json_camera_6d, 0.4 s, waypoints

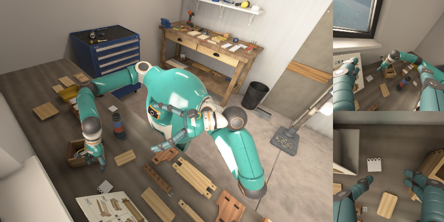R -331 256 729, -15 85 50, -82 -39 42, 67, tips 0 -42 146, 12 41 147, -12 41 147. L -30 48 496, -98 11 17, -2 -89 45, 126, tips 0 75 145, 12 -74 147, -12 -74 147. Base. Camera 1673, 9 -72 -69
{"right": {"position": [-0.331, 0.256, 0.729], "rotation": [-0.556, 0.346, -0.756, -0.818, -0.387, 0.424], "gripper": 0.067, "thumb": [0.000, -0.042, 0.146], "index": [0.012, 0.041, 0.147], "middle": [-0.012, 0.041, 0.147]}, "left": {"position": [-0.030, 0.048, 0.496], "rotation": [-0.205, -0.438, -0.875, -0.021, -0.892, 0.451], "gripper": 0.126, "thumb": [0.000, 0.075, 0.145], "index": [0.012, -0.074, 0.147], "middle": [-0.012, -0.074, 0.147]}, "base": [0.000, 0.000, 0.000]}

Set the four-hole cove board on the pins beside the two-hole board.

{"right": {"position": [-0.308, 0.335, 0.731], "rotation": [-0.561, 0.536, -0.631, -0.825, -0.425, 0.373], "gripper": 0.067, "thumb": [0.000, -0.043, 0.146], "index": [0.012, 0.042, 0.147], "middle": [-0.012, 0.042, 0.147]}, "left": {"position": [-0.030, 0.048, 0.496], "rotation": [-0.205, -0.437, -0.876, -0.020, -0.893, 0.450], "gripper": 0.126, "thumb": [0.000, 0.075, 0.145], "index": [0.012, -0.074, 0.147], "middle": [-0.012, -0.074, 0.147]}, "base": [0.000, 0.000, 0.000]}
